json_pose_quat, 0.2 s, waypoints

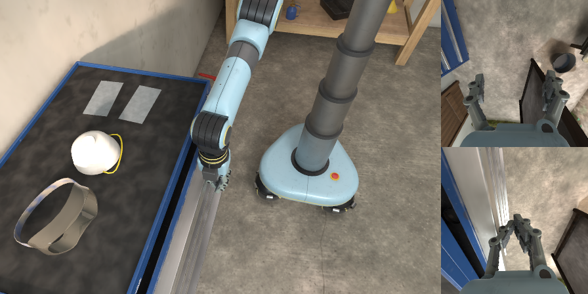R 570 -334 48, 0 1 -100, 1 100 1, 0. L 614 241 230, 0 0 -100, 0 100 0, 104. Camera 927 -216 755, -55 -16 -82, -23 97 -3
{"right": {"position": [0.570, -0.334, 0.048], "rotation": [0.002, -0.005, -1.000, -0.006], "gripper": 0.000}, "left": {"position": [0.614, 0.241, 0.230], "rotation": [0.000, 0.000, -1.000, 0.000], "gripper": 0.104}}

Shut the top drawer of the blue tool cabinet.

{"right": {"position": [0.569, -0.363, 0.049], "rotation": [0.000, -0.007, -1.000, -0.018]}, "left": {"position": [0.614, 0.241, 0.229]}}
